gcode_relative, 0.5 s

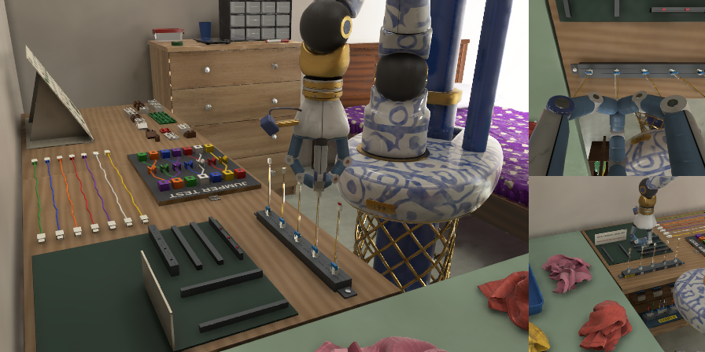R 427 -7 140, 0 0 -100, -88 -47 0, 0, tips 0 -7 133, 7 4 133, -6 4 134. Camera 1073 298 430, -79 -50 -36, -54 84 1

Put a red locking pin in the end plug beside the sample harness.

G91 G1 X-0.3 Y1.1 Z2.8 A0.0 B0.0 C0.0 S0.6
